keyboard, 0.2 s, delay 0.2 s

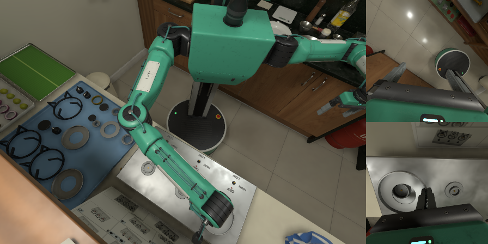R 122 710 -2, -2 100 0, -94 -2 34, 3. L 714 589 375, 0 100 0, -100 0 5, 110. Base. Camera 833, 6 89 46, 100 -7 0

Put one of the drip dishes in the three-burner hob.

R> d1 x3
